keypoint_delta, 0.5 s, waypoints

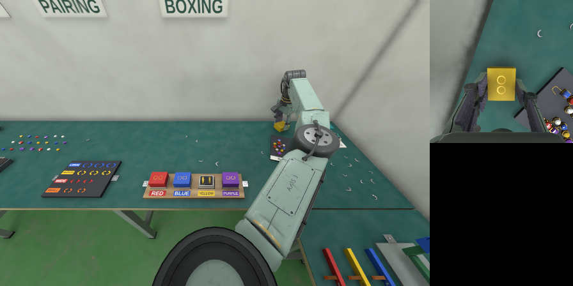R 360 473 617, 14 99 6, 38 0 -92, 47. Base. Head 0 45. Camera 506, 0 71 71, 100 0 0

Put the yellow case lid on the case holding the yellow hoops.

R455450464505501494496500500 B500500500
